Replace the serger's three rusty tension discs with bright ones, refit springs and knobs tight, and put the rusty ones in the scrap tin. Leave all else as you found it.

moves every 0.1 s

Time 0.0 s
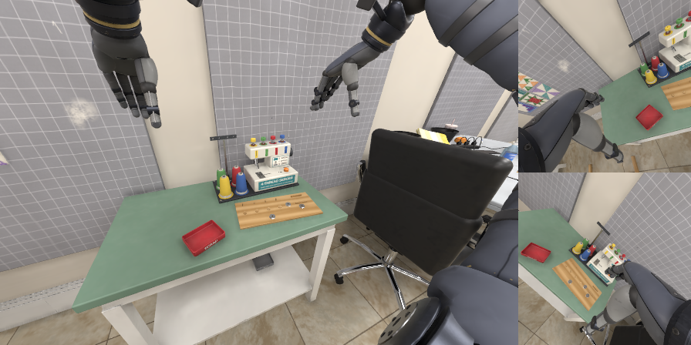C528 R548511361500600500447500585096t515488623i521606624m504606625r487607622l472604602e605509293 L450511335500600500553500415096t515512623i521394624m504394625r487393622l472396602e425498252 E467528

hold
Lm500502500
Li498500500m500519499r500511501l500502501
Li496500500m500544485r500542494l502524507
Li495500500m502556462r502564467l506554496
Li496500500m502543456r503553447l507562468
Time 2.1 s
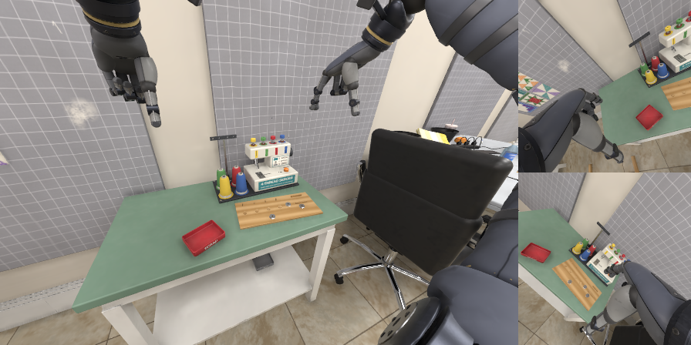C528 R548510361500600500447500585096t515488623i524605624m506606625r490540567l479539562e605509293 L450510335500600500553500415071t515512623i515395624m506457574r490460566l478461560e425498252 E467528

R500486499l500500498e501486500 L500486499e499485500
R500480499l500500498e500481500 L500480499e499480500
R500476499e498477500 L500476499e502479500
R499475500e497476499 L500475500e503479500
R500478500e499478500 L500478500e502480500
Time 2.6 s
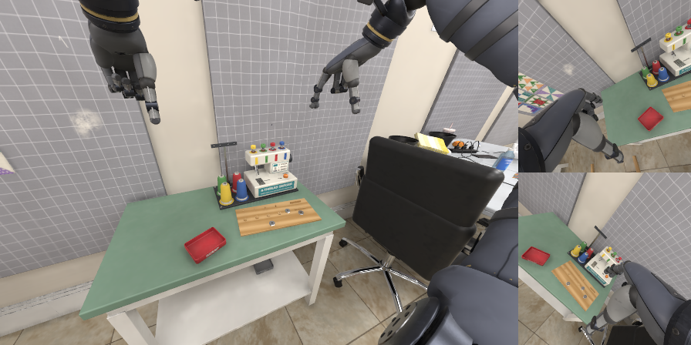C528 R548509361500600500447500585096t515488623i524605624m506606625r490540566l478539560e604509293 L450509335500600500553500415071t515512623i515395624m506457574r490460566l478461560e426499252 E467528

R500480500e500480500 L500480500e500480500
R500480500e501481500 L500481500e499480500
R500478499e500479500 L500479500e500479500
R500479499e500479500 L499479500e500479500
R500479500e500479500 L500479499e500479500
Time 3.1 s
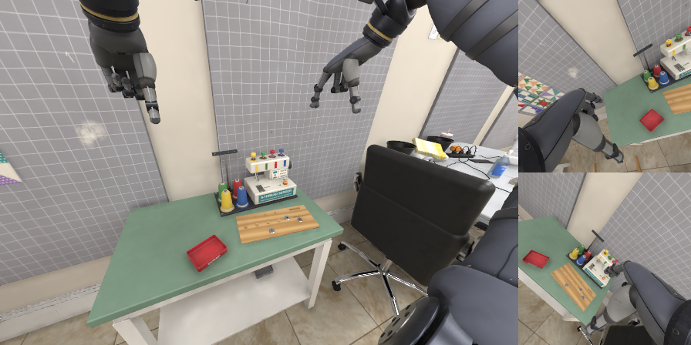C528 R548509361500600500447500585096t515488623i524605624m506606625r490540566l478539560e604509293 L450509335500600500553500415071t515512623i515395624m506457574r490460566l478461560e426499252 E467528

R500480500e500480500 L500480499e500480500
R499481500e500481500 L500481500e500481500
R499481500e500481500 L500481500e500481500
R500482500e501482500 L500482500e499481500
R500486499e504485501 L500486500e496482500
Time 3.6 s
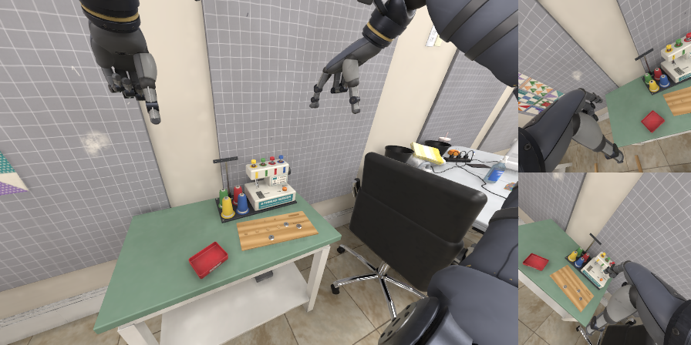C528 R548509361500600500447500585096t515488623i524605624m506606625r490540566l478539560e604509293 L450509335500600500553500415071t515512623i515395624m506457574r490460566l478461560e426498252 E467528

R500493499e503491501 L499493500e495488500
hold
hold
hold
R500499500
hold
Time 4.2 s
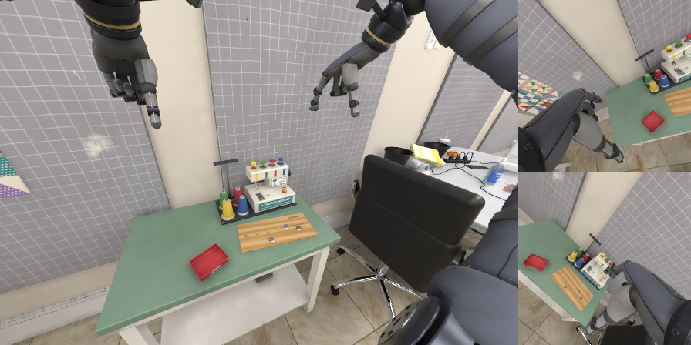C528 R548511361500600500447500585096t515488623i524605624m506606625r490540566l478539560e605509293 L450511335500600500553500415071t515512623i515395624m506457574r490460566l478461560e425498252 E467528

B500500498
B500500491
B500500482
B500500473
L503499500 B500500465
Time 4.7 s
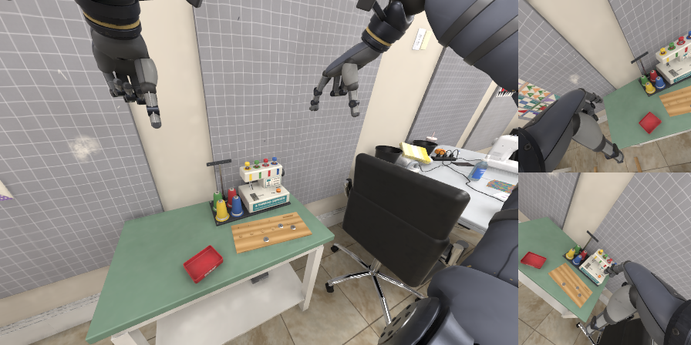C528 R548511361500600500447500585096t515488623i524605624m506606625r490540566l478539560e605509293 L450511335500600500553500415071t515512623i515395624m506457574r490460566l478461560e425498252 E467528

R502500499 B500500457
R502500499 B500500450
B500500443
L501500500 B500500438
B500500433
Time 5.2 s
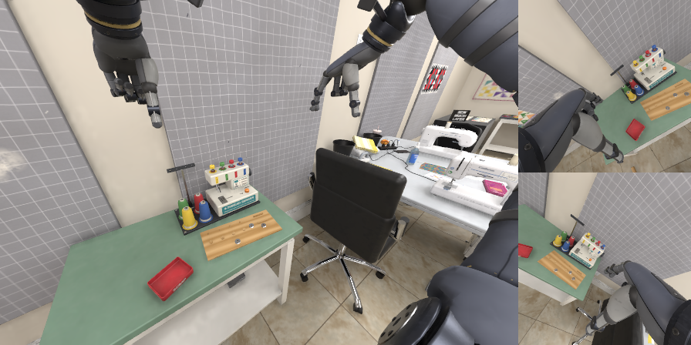C528 R548511361500600500447500585096t515488623i524605624m506606625r490540566l478539560e605509293 L450511335500600500553500415071t515512623i515395624m506457574r490460566l478461560e426498252 E467528

R501499500 B500500428
B500500424
B500500422
B500500421
B500500420
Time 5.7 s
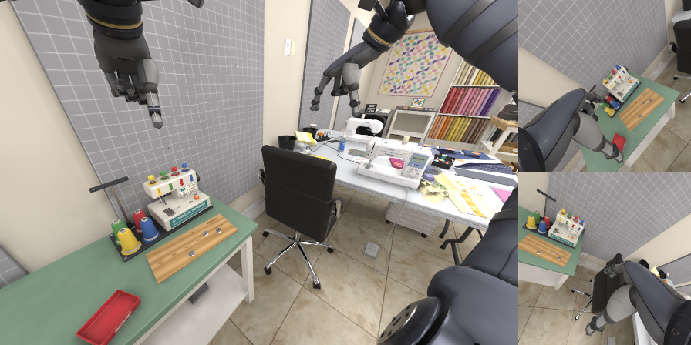C528 R548511361500600500447500585096t515488623i524605624m506606625r490540566l478539560e605509293 L450511335500600500553500415071t515512623i515395624m506457574r490460566l478461560e426498252 E467528

R500500499 B500500420
B500500421
B500500423
R500499499 B500500426
B500500431
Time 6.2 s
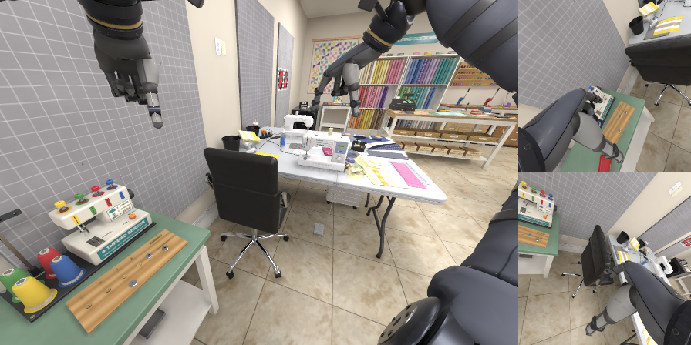C528 R549511361500600500447500585096t515488623i524605624m506606625r490540566l478539560e605510293 L450511335500600500553500415071t515512623i515395624m506457574r490460566l478461560e425498252 E467528

B500500436
B500500442
B500500448
R498500500 B500500455
B500500463
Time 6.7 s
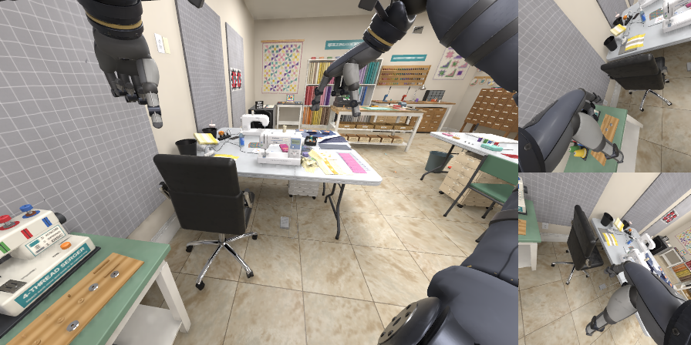C528 R548511361500600500447500585096t515488623i524605624m506606625r490540566l478539560e605509293 L450511335500600500553500415071t515512623i515395624m506457574r490460566l478461560e425498252 E467528

L498500499 B500500471
B500500479
R498499499 B500500488
L498500499 B501500496
R498500500 B506500500
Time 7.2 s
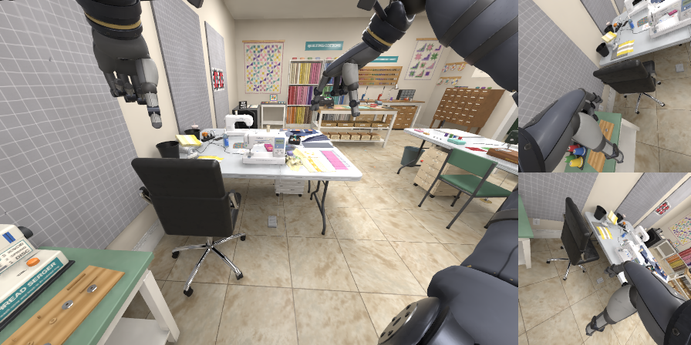C528 R548511361500600500447500585096t515488623i524605624m506606625r490540566l478539560e605509293 L450511335500600500553500415071t515512623i515395624m506457574r490460566l478461560e425498252 E467528

B514500501
B523500501
B531500500
B539500500
B546500500
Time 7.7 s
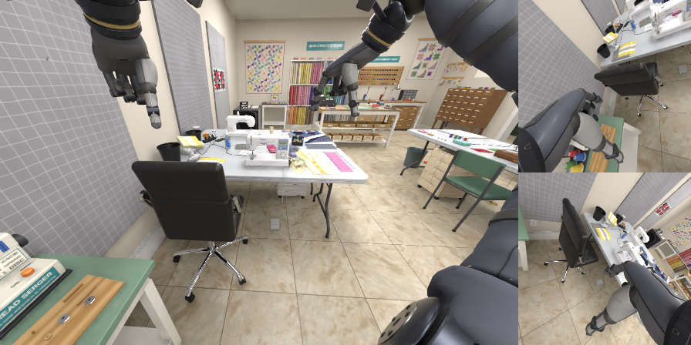C528 R548511361500600500447500585096t515488623i524605624m506606625r490540566l478539560e605509294 L450511335500600500553500415071t515512623i515395624m506457574r490460566l478461560e425498252 E467528

B553500500
B558500500
B562500500
B565500500
B567500499
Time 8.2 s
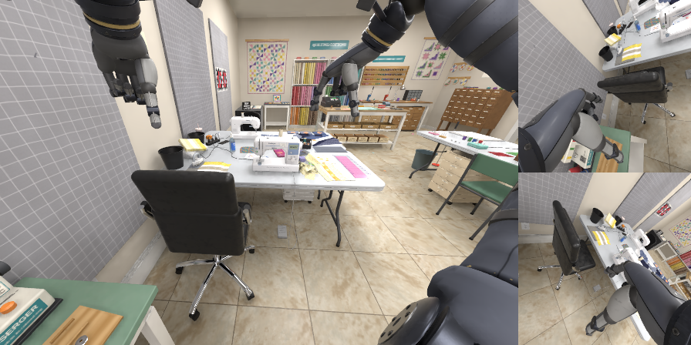C528 R548511361500600500447500585096t515488623i524605624m506606625r490540566l478539560e605509293 L450511335500600500553500415071t515512623i515395624m506457574r490460566l478461560e425498252 E467528

B568500499
B568500500
B567500500
B565500500
B561500500
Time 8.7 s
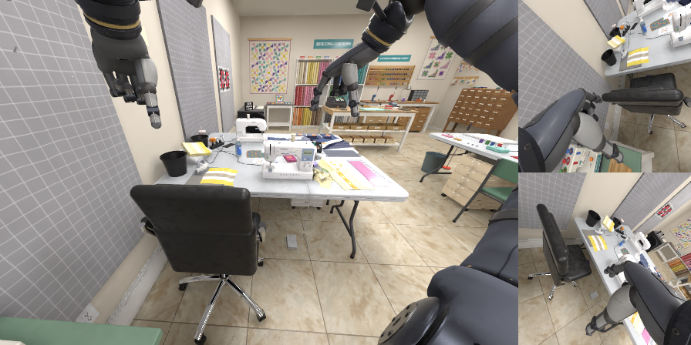C528 R548511361500600500447500585096t515488623i524605624m506606625r490540566l478539560e605509293 L450511335500600500553500415071t515512623i515395624m506457574r490460566l478461560e425498251 E467528

B556500500
B550500500
B544500500
B537500500
B529500500
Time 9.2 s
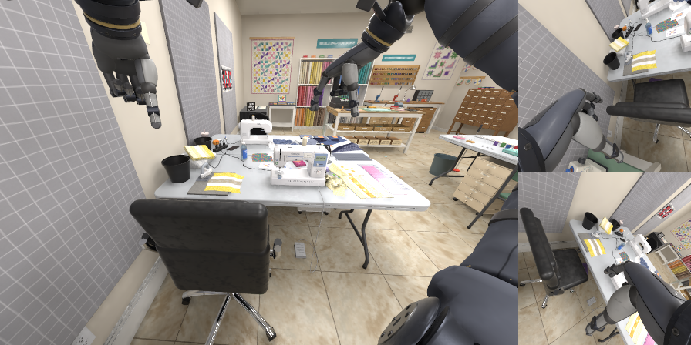C528 R548511361500600500447500585096t515488623i524605624m506606625r490540566l478539560e605509293 L450511335500600500553500415071t515512623i515395624m506457574r490460566l478461560e425498251 E467528

B521500500
B512500500
L502498497 B504500501
B500500507
B500500517
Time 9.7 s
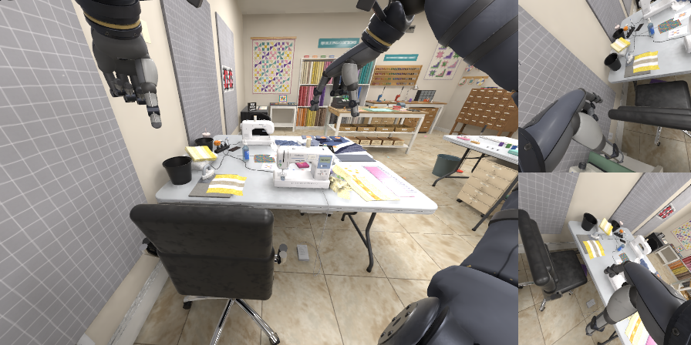C528 R548511361500600500447500585096t515488623i524605624m506606625r490540566l478539560e605509293 L450511335500600500553500415071t515512623i515395624m506457574r490460566l478461560e425498252 E467528

B500500529
R496500502 L496501501 B500500539
B500500548
L498500499 B500500556
R499499498 L499499498 B500500563
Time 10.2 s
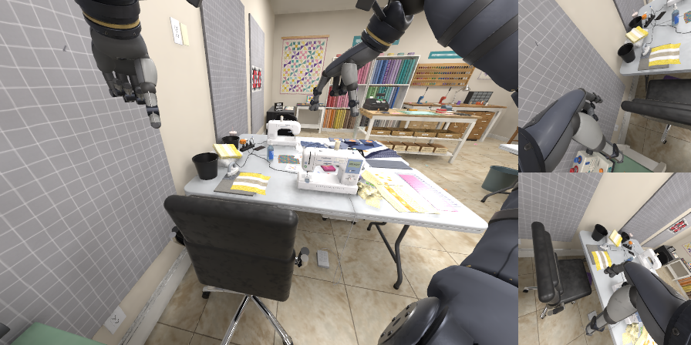C528 R548511361500600500447500585096t515488623i524605624m506606625r490540566l478539560e605509293 L450511335500600500553500415071t515512623i515395624m506457574r490460566l478461560e425498251 E467528

B500500569
B500500573
B500500576
R499500500 B500500578
B500500577
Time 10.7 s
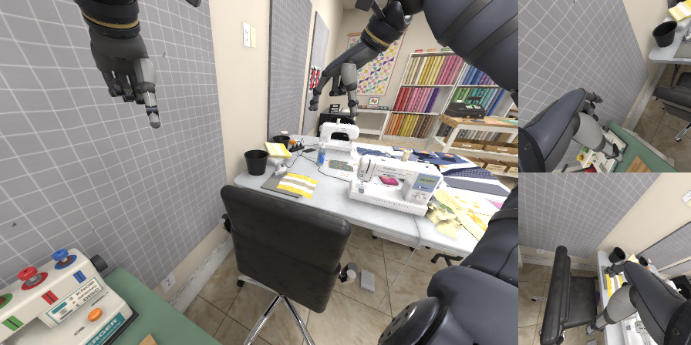C528 R548511361500600500447500585096t515488623i524605624m506606625r490540566l478539560e604509293 L450511335500600500553500415071t515512623i515395624m506457574r490460566l478461560e425498251 E467528

B500500575
L500500499 B500500572
B500500567
B500500560
B500500553
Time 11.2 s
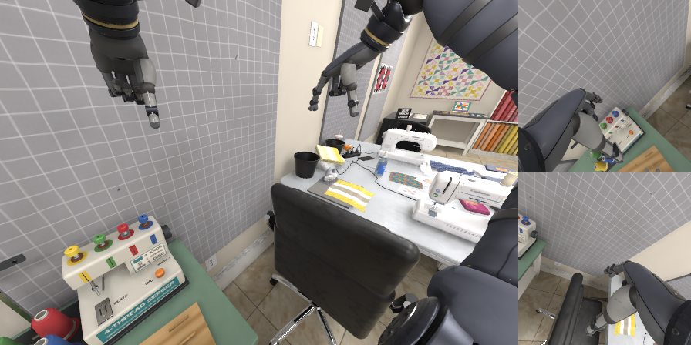C528 R547511361500600500447500585096t515488623i524605624m506606625r490540566l478539560e605509293 L450511335500600500553500415071t515512623i515395624m506457574r490460566l478461560e425498252 E467528

B500500545
B500500535
R502500499 L502500500 B500500524
B500500514
R503500500 L503499500
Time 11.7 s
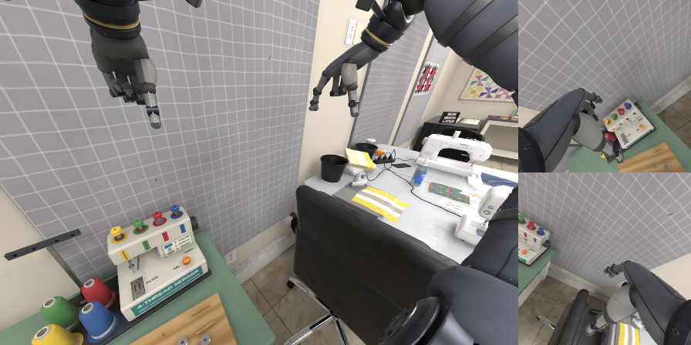C528 R548511361500600500447500585096t515488623i524605624m506606625r490540566l478539560e605509293 L450511335500600500553500415071t515512623i515395624m506457574r490460566l478461560e425498252 E467528

L502499500
hold
hold
hold
hold
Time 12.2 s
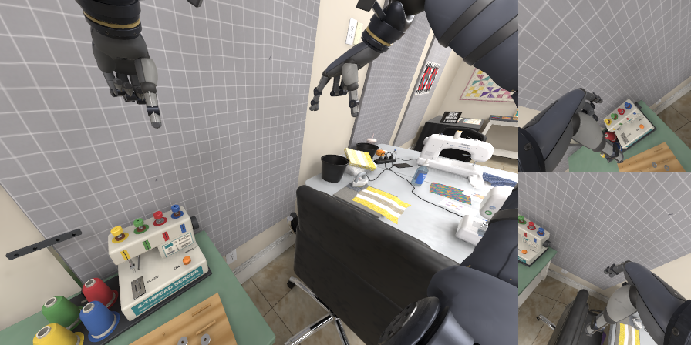C528 R548511361500600500447500585096t515488623i524605624m506606625r490540566l478539560e605509293 L450511335500600500553500415071t515512623i515395624m506457574r490460566l478461560e425498252 E467528

E512505
E537515
E570529
E602542
E627553
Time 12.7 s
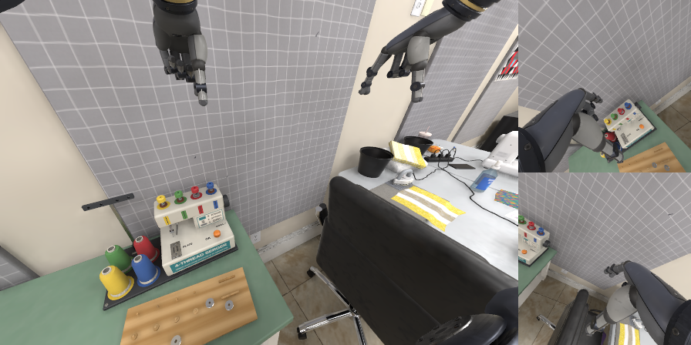C534 R580508346500600500470500595096t515488623i524605624m506606625r490540566l478539560e619507267 L479508345500600500531500405071t515512623i515395624m506457574r490460566l478461560e434495271 E482534

E641558
E642559
E630554
E607544
E574531
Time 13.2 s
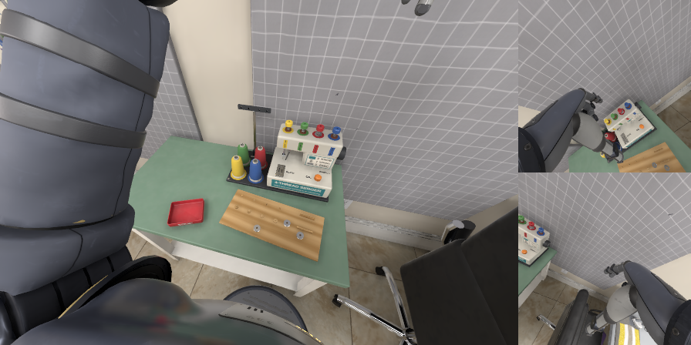C551 R641501268500600500541500591096t515488623i524605624m506606625r490540566l478539560e616500183 L564501334500600500460500409071t515512623i515395624m506457574r490460566l478461560e481489308 E523551

hold
hold
hold
hold
hold
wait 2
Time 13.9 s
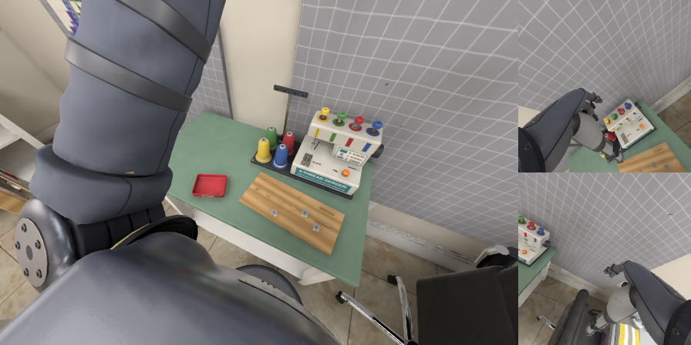C554 R645500249500600500553500585096t515488623i524605624m506606625r490540566l478539560e609499168 L578500326500600500447500415071t515512623i515395624m506457574r490460566l478461560e493487312 E532554

R497506507t500507501i500490501m500493500 L498507505t500493502i500512502
R495514515500499500500t500512501i500485501m500488500 L497516511501501499500t500488501i500517501
R493521525500498500500t500512501i500486501m500488500 L495525519501502499500t500489501i500515501
R490527533500497500500t500513500i500489500m500488500 L493531525501503499500t500489500i500511500
R488532537500496500500t500513500i500489500m500488500 L492537528502504498500t500490500i500512500
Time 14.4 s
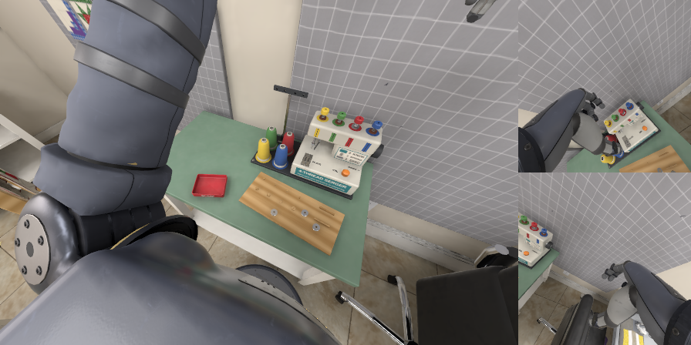C554 R642509259500600500550500586075t515501624i524589626m506593625r490540566l478539560e611499171 L576510333501600502445502417050t515500624i515412625m506457574r490460566l478461560e487492321 E532554

R487533539500495500500t500513500i500490500m500488500 L492540529502504498500t500488500e477519527
R487534539500495500500t500513500i500489500m500488500 L492540529502505498500t500489500i500505500e477520525
R487534539501495500500t500511500i500488500m500488500 L492540529503505497500t500499500i500502500e477522524
R487534539501494500500t500510500i500489500m500488500 L492541529504505497500t500496500i500507500m500500499r500500498l500500499e477524522
R488535539501494500500t500509500i500494500m500495500 L492540529503506497500i500501500m500500501r500499500l501500500e478525520
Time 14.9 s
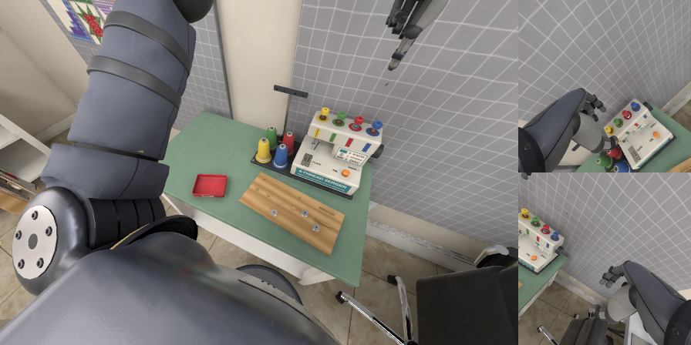C554 R635528281500600499541500591038t515519624i524571626m506574625r490540566l478539560e614497181 L572533349506600507438509422034t515489625i515423625m506457574r490460566l478461560e475504334 E532554

R488535539501494500500t500502500i500497500m500495500 L492540529503506497500
R488534539501493500500t500503500m500497500 L492540529503506497500t500499500i500499500m500500501r500500501
R488534540500493500500i500497499m500497499r500500499l501500499 L492541529504506497500t500498500i500499500
R488534540500494500500t501507499i500495499m500496499r500500497l501500498 L492541529504506497500
R488534539501494500500t500502500i500499500m500499500r500500499l500500499 L492541529503506497500e482526510
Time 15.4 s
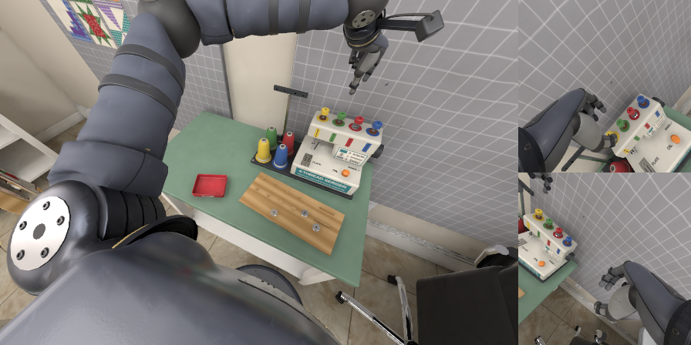C554 R628548302500600499530501595027t515525624i524567625m506568625r490540565l479539559e617495200 L569555366513598512430518431030t515485625i515423625m506457575r490460566l479461560e464520343 E532554

R488534539501494500500i500502500r500500501 L492541529503505497500e484525508
R488534539501494500500t499498500l500500501e507513540 L492540529503504497500e486524507
R488534540501494500500e510521540 L492540528502504497500e489524505
R489534540501495500500t500499500e507522541 L494538523502504498500
R489534539501496500500e501518541 L495534517502503499500
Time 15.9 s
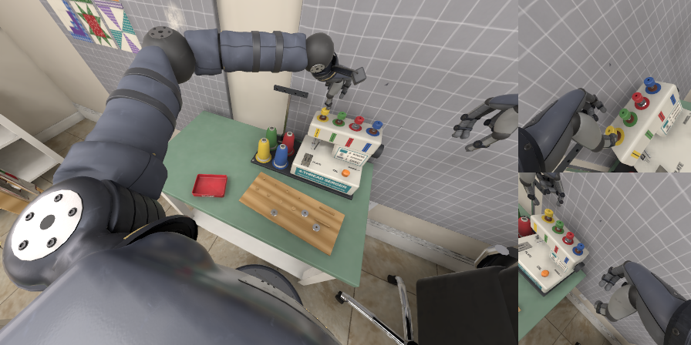C555 R621567324500600499519501598027t515526624i524568625m506568625r490540566l478539560e620502222 L565578381519597515425524439029t515484625i515423625m506457575r490460566l479461560e457533347 E532554

R489531535501496500500e497515538 L497526509501502499500
R490527530501497499500e498518532 L498518504
R493519522501498499500e502522523 L499508501
R496513515e505521513 L500502499
R499506507e503512507
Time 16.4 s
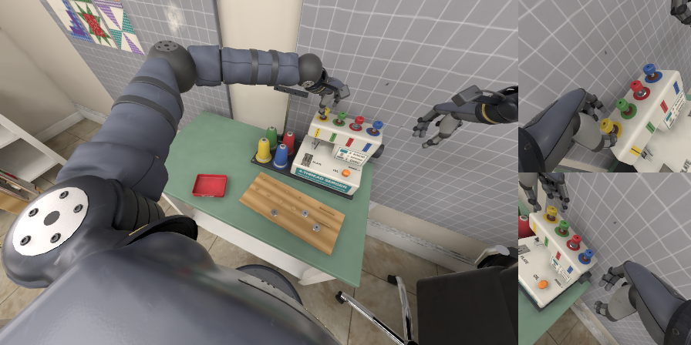C555 R617580339500600500514500599028t515525624i524569625m506568625r490540566l478539560e621513237 L564586384520597515424525440029t515484625i515423625m506457575r490460566l479461560e457537347 E532554

R500502501
hold
L500499500
hold
hold
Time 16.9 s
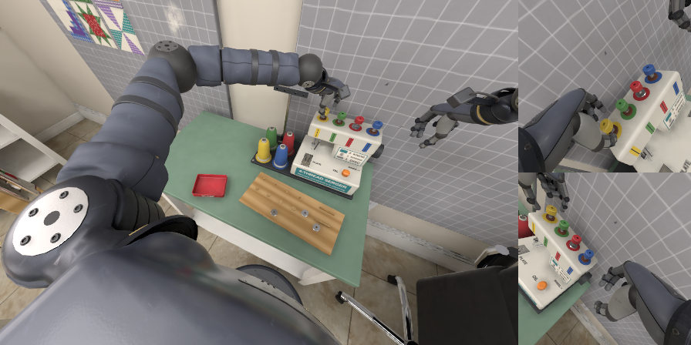C554 R617581340500600500514500599028t515525624i524569625m506568625r490540566l478539560e621514238 L564586384520597516424525440029t515484625i515423625m506457575r490460566l479461560e457537347 E532554

L500506500
L499512500
L498514501
L497513502
L489508506
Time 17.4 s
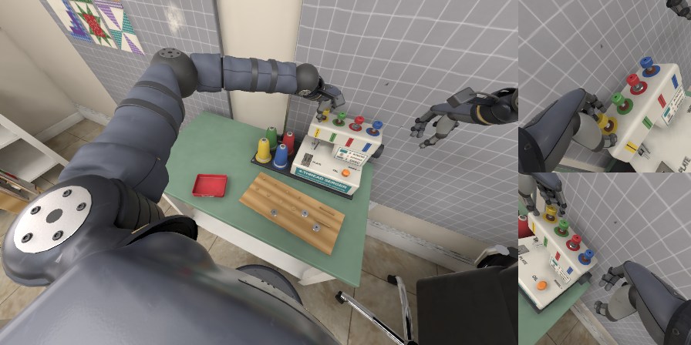C555 R617581340500600500514500599028t515525624i524569625m506568625r490540566l478539560e621514238 L563592384520597515424525440029t515484625i515423625m506457575r490460566l479461560e456540348 E532554

L481502508
L479499505
R499499500 L481499499
L485499491
L491499484i500508500e490498499
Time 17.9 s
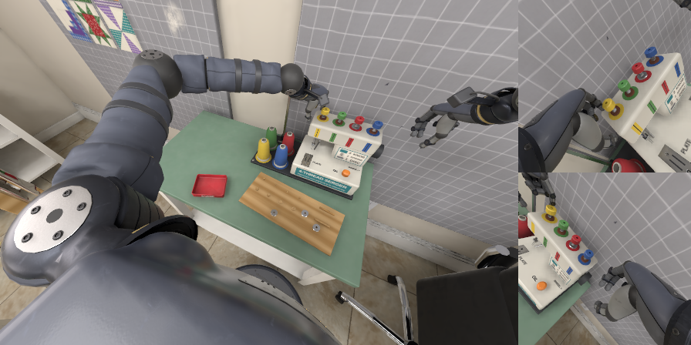C555 R617581340500600500514500599028t515525624i524569625m506568625r490540566l478539560e621514237 L553592385520597516425525439032t515484625i514417625m506457575r490460566l479461560e447541347 E532554

L501499481i501509500e496497499
L511499482i502508500e507500501
L519500487500502500500e515501502
L522501496i502500500e519500502
L517502507i501495500e517499501
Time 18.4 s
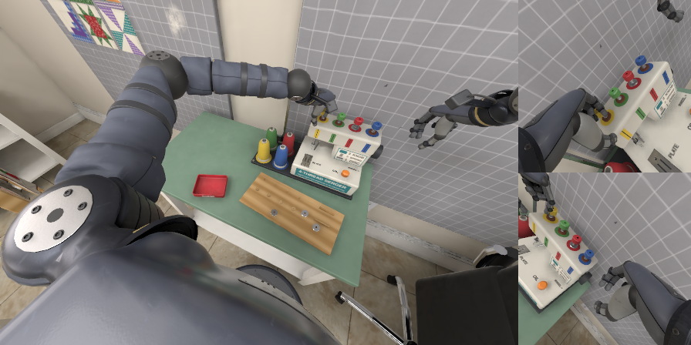C554 R617581340500600500514500599028t515525624i524569625m506568625r490540566l478539560e621514239 L559592380521597516424526440024t515484625i516432624m506457574r490460566l479461560e450541348 E532554

L509502516i500491501
L498501519i499489501
L489500518i498489501
R498500502 L480500514i497493500
R497500502 L479500503
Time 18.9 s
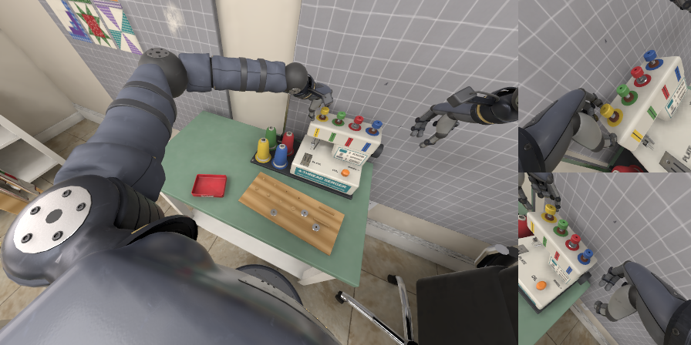C555 R617581340500600500514500599028t515525624i524569625m506568625r490540566l478539560e621514238 L556592386520597516424526441033t515484625i515414625m506457575r490460566l479461560e450540347 E532554

L484499492i498505500
L493498484i499507500
R502499497 L504498482i500508500
L512499483i502507500
L519500487i502505500
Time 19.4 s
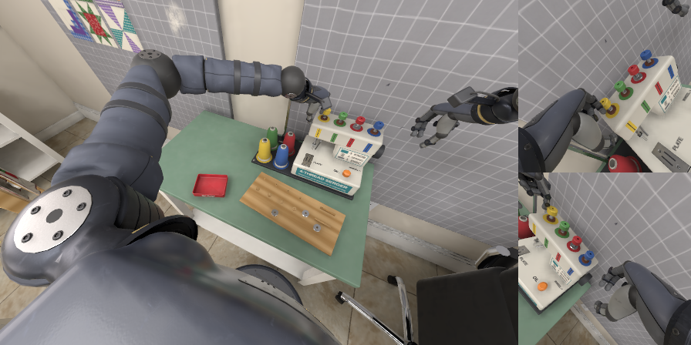C555 R617580340501600500514500599028t515525624i524569625m506568625r490540566l478539560e622514238 L555592380521597516425526439026t515484625i514428625m506457574r490460566l479461560e447541347 E532554

L523500494
R503502499 L520501507i501493501e517497501
R502502501 L511502516i500490501e514497501
R499501503 L498501520i499489501e503498500
L488501518i498490501e493499499
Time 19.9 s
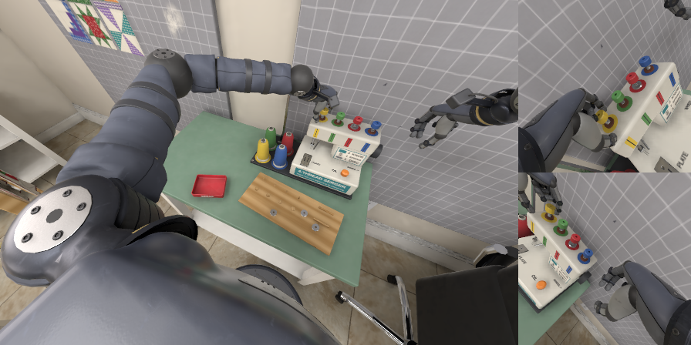C554 R617581340500600500514500599028t515525624i524569625m506568625r490540566l478539560e620514238 L560592384520597515423526441029t515484625i517422625m506457575r490460566l479461560e452541348 E532554

R497499501 L481500511e487498499
R498498501 L481499501i498501500e484500499
L486499491i499504500e483500498
R500500498 L492499485i500506500
R501499498 L502499482i502508500
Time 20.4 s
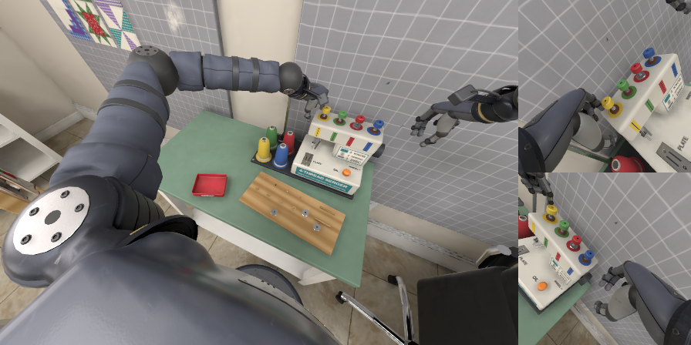C555 R617579340500600500514500599028t515525624i524569625m506568625r490540566l478539560e621513238 L553591383520597516425526440032t515484625i513417626m506457575r490460566l479461560e446539347 E532554

L511499482i503509500
L519500486i503507500
R504501498 L525501492i502503500
L521502505i501496500
L512502515i500491501
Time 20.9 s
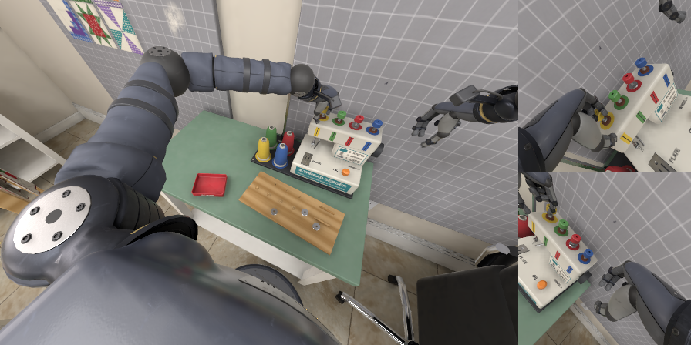C554 R617580340500600500514499599028t515525624i524569625m506568625r490540566l478539560e620513238 L560590382520597516424526441025t515484625i517430624m506457575r490460566l479461560e451540348 E532554

R498501503 L498501520i499490501
L489500518i499490501
R497499501 L488500513
R498499501 L494500505i498501500
Li498503500
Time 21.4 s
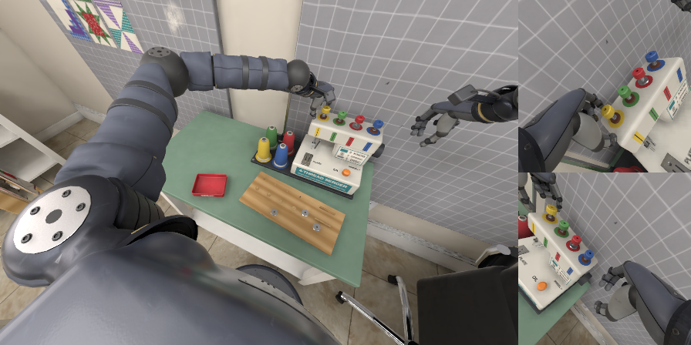C555 R617580340500600500514500599028t515525624i524569625m506568625r490540566l478539560e621513238 L558591387520597516424526441032t515484625i515417626m506457575r490460566l479461560e452540347 E532554

Li499504500
R501500499 Li500505499
L501499499i500505499
R500499499 L497499498i500506499e498497500
L489499497e488497499
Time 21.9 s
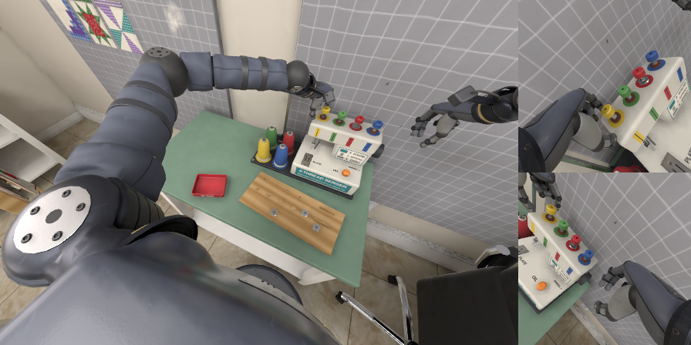C555 R617580340500600500514500599028t515525624i524569625m506568625r490540566l478539560e621514238 L557591387520597516424526440031t515484625i514419625m506457575r490460566l479461560e451540347 E532554

L486499493i501506500e486499499
L488499487i502507500e488500499
R499499499 L496499483e493499499
L506499481i502506500
L514500485i502503500
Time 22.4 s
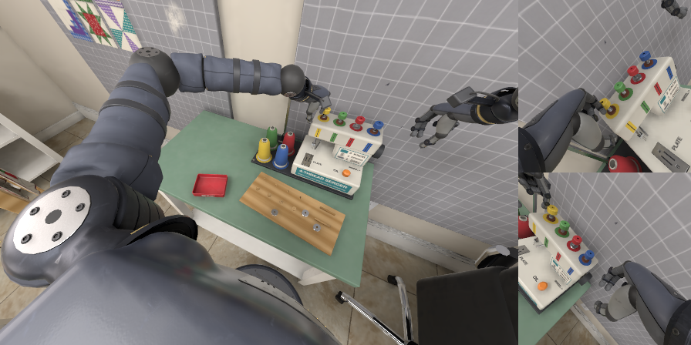C554 R617580340501600500514500599028t515525624i524569625m506568625r490540566l478539560e621514238 L555591380520597516424526440026t515484625i515428625m506457574r490460566l479461560e447540347 E532554

L520500494
L518501504i501496501
L512501513i500493502
L503501518i499491502
L494501519i498490501
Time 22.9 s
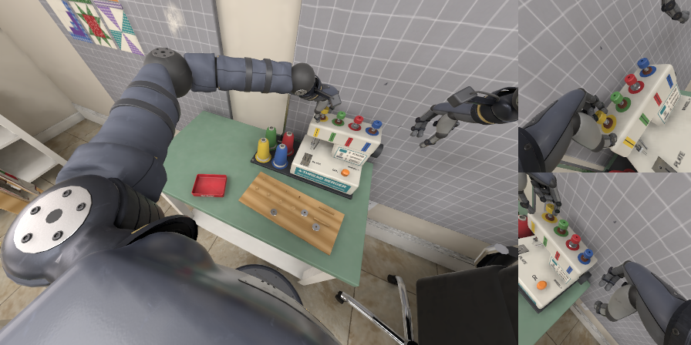C554 R617580340500600500514500599028t515525624i524569625m506568625r490540566l478539560e620514238 L561591384521597515423526441028t515484625i518424626m506457575r490460566l479461560e453540348 E532554

R498500502 L484501517i498492500
L479501508i498498499
L481499501499499501500i499503500e484494498
L485497503498500503500i499504500
R502500497 L498496508496500505500i500504500
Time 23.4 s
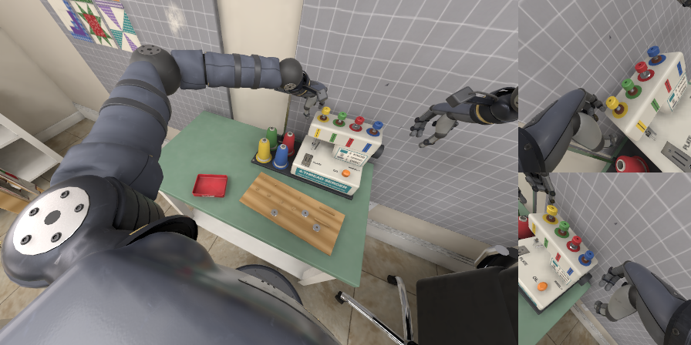C554 R617580340500600500514500599028t515525624i524569625m506568625r490540566l478539560e621514238 L552591388517598513423522440031t515484625i514420626m506457575r490460566l479461560e448539347 E532554

L516498511494500508500
L528497508493500510500
L529495499491500511500
L521494493493500509500
L509495495497500505500
